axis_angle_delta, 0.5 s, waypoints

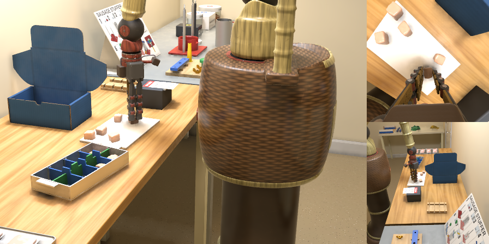R 430 -136 46, 0 0 -100, 53 -85 0, 28. Camera 51 1584 673, 11 -93 -35, -99 -13 1

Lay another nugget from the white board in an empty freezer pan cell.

position: 0.0 -0.1 2.0; rotation: -0.20 -0.96 0.22 0.1; gripper: 2.3
